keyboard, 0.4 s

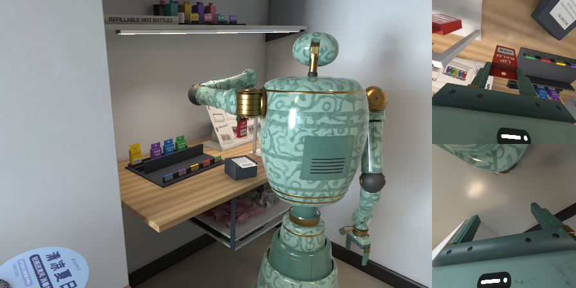R 677 1032 1363, 0 100 0, -27 0 96, 110. L 139 447 1690, -13 98 12, -71 -1 -70, 54. Base. Camera 1500, 0 33 94, 100 -1 0

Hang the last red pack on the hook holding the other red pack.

L> d92 r5 s18 x10
